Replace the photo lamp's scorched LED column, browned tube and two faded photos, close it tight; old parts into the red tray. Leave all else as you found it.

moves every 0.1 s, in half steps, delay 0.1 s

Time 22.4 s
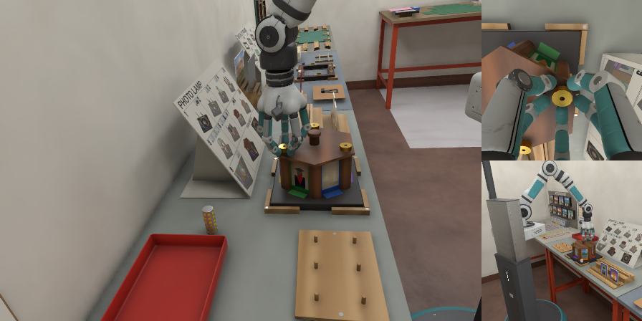C529 R514589428500600500467500594033t500475647i523493647m515520647r486520647l477493646e573449395

R503498500500604500500
R503498500500604500500
R503498500500606500500
R503498500500606500500
R503498500500606500500
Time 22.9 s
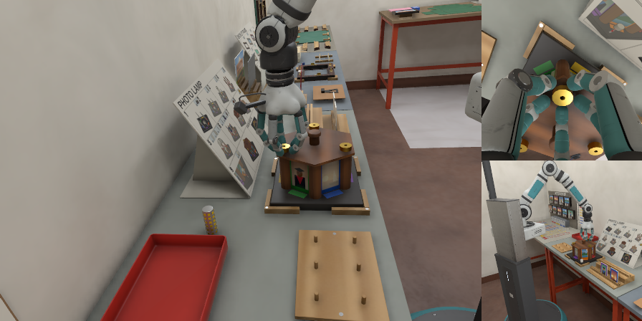C529 R514589428500600499561500580033t500475647i523493647m515520647r486520647l477493646e573450395

R503498500500606500500
R500498500501604498500t500504500i497501500m497497500r502497500l503501500
R500498500501604498500t500507500i494502500m496495500r503495500l506502500
R503500500502588501500i495501500l506502500
R503498500502548501500t500506500i495501500m496495500r503495500l505501500
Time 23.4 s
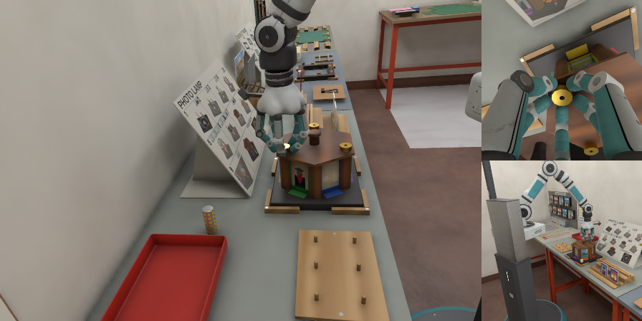C529 R514589428501600500600499493028t500478647i521494647m513518647r487518647l479493647e573450395

R503498500500516500500t500501499i499500499m499499499r501499499l505501499
Rt500506497i494503497m496494497r504494497l506502497
Rt500510494i487505492m492489492r508489492l512503493
R503498500t500513493i484507491m490486490r509486491l515504491
R503498500500496500500t500511495i487506493m492489493r507489493l512503493
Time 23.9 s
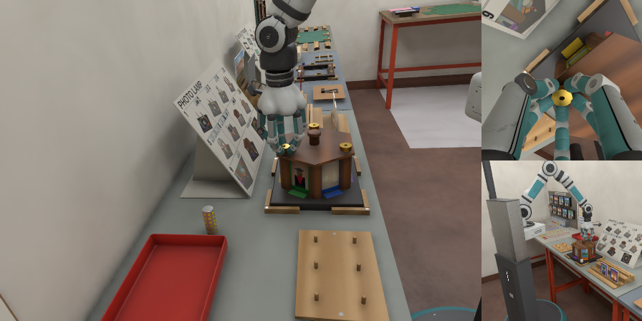C529 R514589428500600500596500471022t500481647i518493647m511515647r489516647l483495647e573450395

R503496500500464500500t500510495
R503496500500422500500
R503496500500400500500
R503496500500396500500t500511494m492488492r508488492l513504492
R503496500500394500500t500513493i485506491m491486491r510486491l515505491
